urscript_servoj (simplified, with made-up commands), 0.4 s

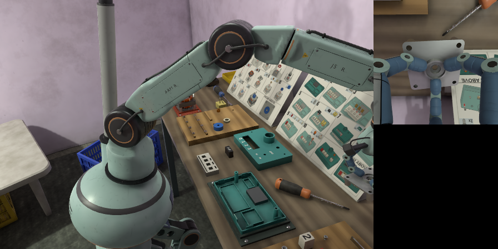R joints 36 39 62 7 70 -97, 492 -360 123, 0 0 -100, 51 86 0, 28, tips 0 -23 132, 20 10 132, -18 11 132. Torso joints 190. Base. Camera -55 -758 633, 20 84 -50, 95 -29 -9
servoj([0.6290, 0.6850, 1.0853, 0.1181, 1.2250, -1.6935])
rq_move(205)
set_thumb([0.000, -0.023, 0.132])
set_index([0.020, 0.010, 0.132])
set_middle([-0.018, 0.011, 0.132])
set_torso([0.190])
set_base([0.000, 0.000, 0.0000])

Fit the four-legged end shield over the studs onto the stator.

servoj([0.5066, 0.4870, 1.3845, 0.1041, 1.1154, -1.5787])
rq_move(231)
set_thumb([0.000, -0.011, 0.125])
set_index([0.004, 0.000, 0.120])
set_middle([-0.005, 0.001, 0.122])
set_base([0.000, 0.000, -0.0001])
